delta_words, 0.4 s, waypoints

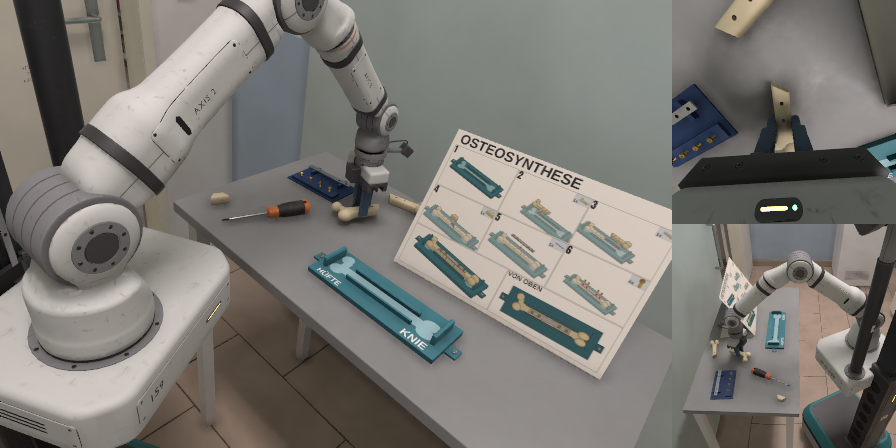R 127 559 909, 0 100 0, 41 0 -91, 21. Base. Camera 596, 7 56 83, 99 -12 0

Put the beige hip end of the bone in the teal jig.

R left 4 up 45 near 71 cw 22 close 21 B499500500
